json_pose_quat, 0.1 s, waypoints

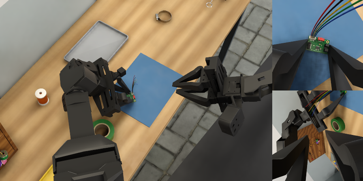R 265 38 158, 78 45 -45, -43 -15 -89, 24. L 391 65 13, -35 -50 -79, -82 57 0, 29. Camera 92 431 853, 30 -41 -86, -76 -64 4
{"right": {"position": [0.265, 0.038, 0.158], "rotation": [0.466, -0.718, 0.455, -0.245], "gripper": 0.024}, "left": {"position": [0.391, 0.065, 0.013], "rotation": [0.285, 0.440, -0.839, 0.147], "gripper": 0.029}}

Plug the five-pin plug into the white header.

{"right": {"position": [0.265, 0.038, 0.157], "rotation": [0.469, -0.721, 0.449, -0.242]}, "left": {"rotation": [0.284, 0.438, -0.841, 0.144], "gripper": 0.042}}
